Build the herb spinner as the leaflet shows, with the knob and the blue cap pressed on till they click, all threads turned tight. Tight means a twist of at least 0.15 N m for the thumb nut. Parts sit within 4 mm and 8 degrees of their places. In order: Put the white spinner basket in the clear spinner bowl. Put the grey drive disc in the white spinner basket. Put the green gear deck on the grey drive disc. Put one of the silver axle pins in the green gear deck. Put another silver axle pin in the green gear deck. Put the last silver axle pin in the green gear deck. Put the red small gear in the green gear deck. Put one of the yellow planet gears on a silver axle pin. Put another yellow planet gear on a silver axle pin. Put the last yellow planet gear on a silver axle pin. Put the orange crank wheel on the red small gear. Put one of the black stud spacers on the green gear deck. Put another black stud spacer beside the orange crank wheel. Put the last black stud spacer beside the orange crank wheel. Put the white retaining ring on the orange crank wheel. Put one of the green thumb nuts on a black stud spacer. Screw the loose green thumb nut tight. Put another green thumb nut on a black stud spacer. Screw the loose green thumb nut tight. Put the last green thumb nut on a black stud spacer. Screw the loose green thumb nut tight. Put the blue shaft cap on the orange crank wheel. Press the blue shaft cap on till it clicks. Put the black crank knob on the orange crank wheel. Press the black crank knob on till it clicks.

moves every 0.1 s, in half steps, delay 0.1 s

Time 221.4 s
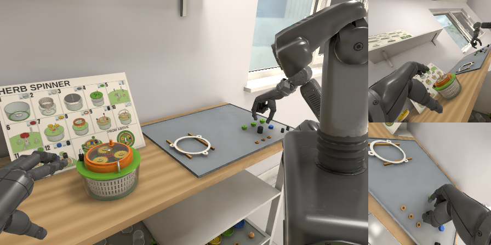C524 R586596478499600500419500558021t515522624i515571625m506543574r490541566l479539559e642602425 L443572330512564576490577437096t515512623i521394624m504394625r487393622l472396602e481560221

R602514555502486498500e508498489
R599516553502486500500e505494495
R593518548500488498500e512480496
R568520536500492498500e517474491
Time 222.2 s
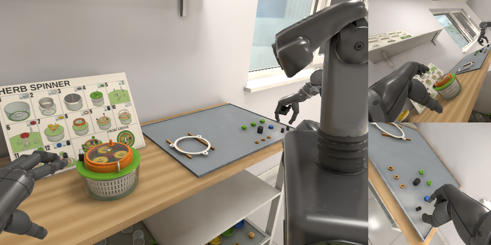C524 R612603492500600500412500548021t515522624i515571625m506543574r490541566l479539559e645599422 L443572330512564576489577437096t515512623i521394624m504394625r487393622l472396602e482560221

R500514500
R498508500
hold
R498498498
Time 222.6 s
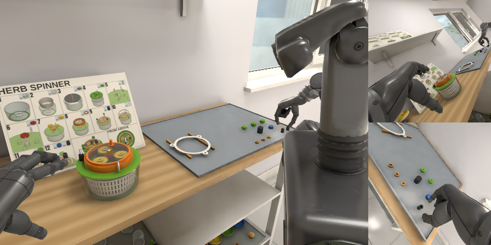C524 R612606492500600500412500548021t515522624i515571625m506543574r490541566l479539559e645600421 L443572330512564576489577437096t515512623i521394624m504394625r487393622l472396602e481560221

hold
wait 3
R495498497
hold
R495498497
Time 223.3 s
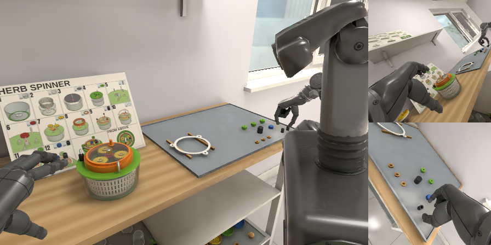C524 R612606492500600500412500548021t515522624i515571625m506543574r490541566l479539559e645600420 L443572330512564576489577437096t515512623i521394624m504394625r487393622l472396602e481560221

hold
hold
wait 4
R497504494t500505500i500495500
R495510491
